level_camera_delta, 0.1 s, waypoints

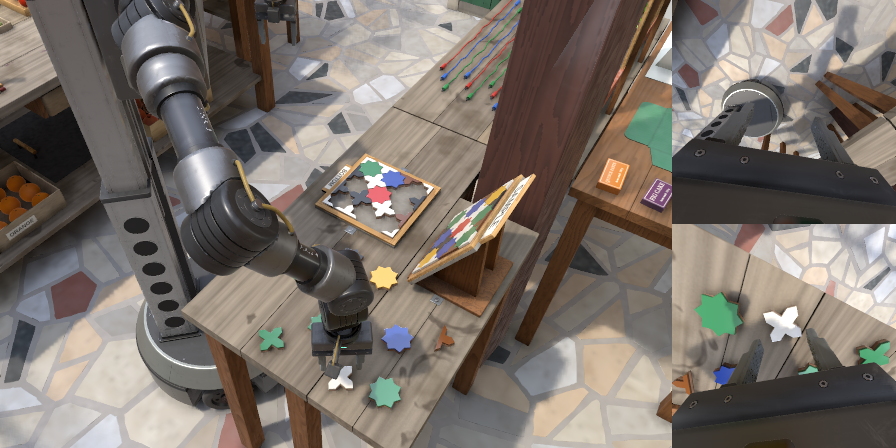R 9 1029 543, -1 100 0, -100 -1 -4, 60. L -169 895 1510, 0 100 -1, 99 0 -11, 80. Base. Camera 1879, 0 75 66, 100 0 0

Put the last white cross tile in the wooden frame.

R497507490500501500500 L500500500501501499500 B500500500
